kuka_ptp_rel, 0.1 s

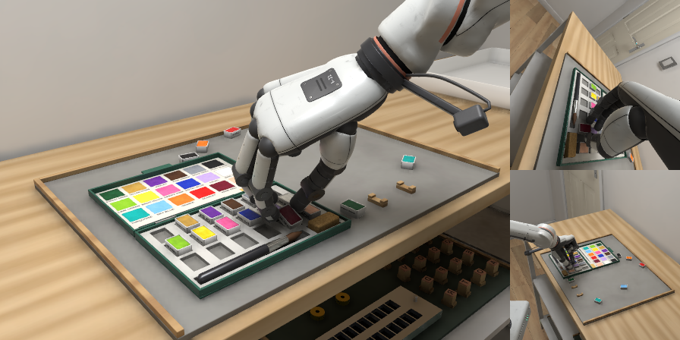R joints -34 -19 140 44 35 -114, 372 318 45, 37 8 -93, -5 100 6, 14, tips 21 48 176, 34 85 178, 9 82 177, -14 59 84, -31 58 76. Torso joints 324. Base. Camera -175 458 339, 90 -17 -41, -19 -98 -1

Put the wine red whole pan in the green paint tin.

GRIP(17.9)
SET_index({index_x 0.2, index_y 1.8, index_z 0.3})
SET_middle({middle_x 0.0, middle_y 1.1, middle_z 0.0})
